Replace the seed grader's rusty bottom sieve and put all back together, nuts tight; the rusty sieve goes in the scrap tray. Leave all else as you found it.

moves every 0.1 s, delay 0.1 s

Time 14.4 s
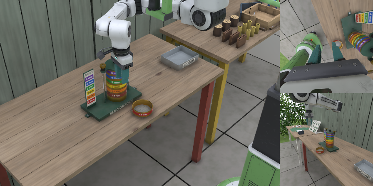C538 R487722559500600500447501585038e503671639

R485502525500519501500e516506515
R486502525501519501500
R486502524501519500500
R485502524500519500500
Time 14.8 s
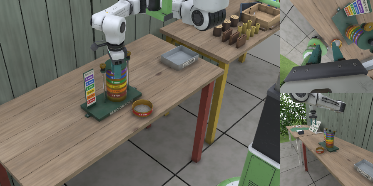C538 R480723570500600500473500596038e510673646

R485502524500520500500
R486502524500520500500
R486502524500519500500
R486501524500519500500
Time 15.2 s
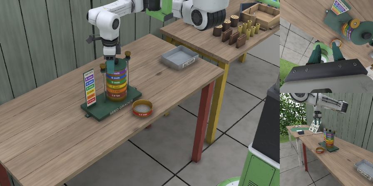C538 R474724580500600500503500600038e516673651

R486501523500519500500
R486502522501519500500
R486502522501519500500
R487501522500519501500
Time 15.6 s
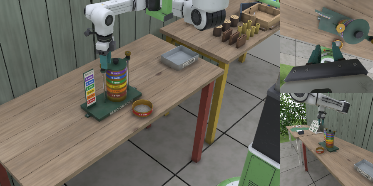C538 R468724590500600500531500595038e519674654

R487501522500519501500
R487501521500519500500
R488501519500519500500e503504501
R490501517500520500500e503504501
